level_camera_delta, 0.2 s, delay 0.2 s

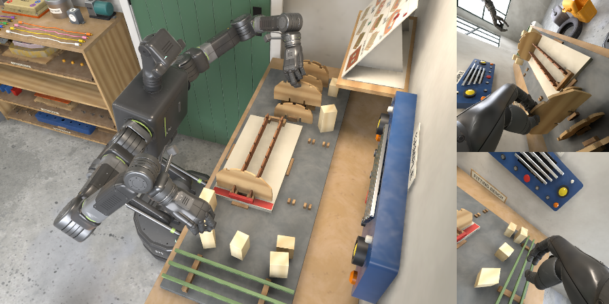R -137 830 464, 3 100 -1, 93 -3 -37, 16, tips 15 32 124, 24 62 125, 7 62 125, -10 40 66, -21 39 60. L 197 892 1087, 39 91 -16, 37 0 93, 1, tips 15 -38 124, 23 -54 126, 6 -55 125, -10 -41 58, -21 -40 53. Base. Camera 1071, -6 76 65, 100 8 0

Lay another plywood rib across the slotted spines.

R500500500500500500499t500500500i500500500m500499500r500501499l500500499 L472431451500500500499t501489496i499507498m499505498r499498498l500499498 B500500500
